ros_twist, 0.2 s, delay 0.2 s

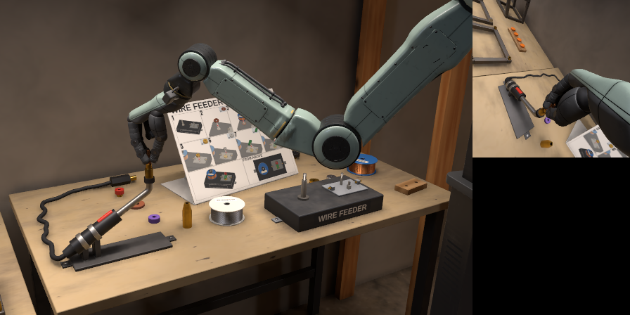R 394 591 235, 0 0 -100, 66 75 -1, 0, tips 16 47 147, 31 59 148, 7 59 148, -14 51 67. Base. Camera -800 703 675, 91 -24 -35, -25 -97 2

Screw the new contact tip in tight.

twist: {linear: {x: -0.002, y: 0.002, z: 0.003}, angular: {x: 0.00, y: 0.01, z: -1.52}}
gripper: {position: 0.000}
thumb: {thumb_x: 0.000, thumb_y: 0.000, thumb_z: 0.000}
index: {index_x: 0.000, index_y: 0.000, index_z: 0.000}
middle: {middle_x: 0.000, middle_y: 0.000, middle_z: 0.000}
ring: {ring_x: 0.000, ring_y: 0.000, ring_z: 0.000}
cmd_vel: {linear: {x: 0.000, y: 0.000}, angular: {z: 0.00}}
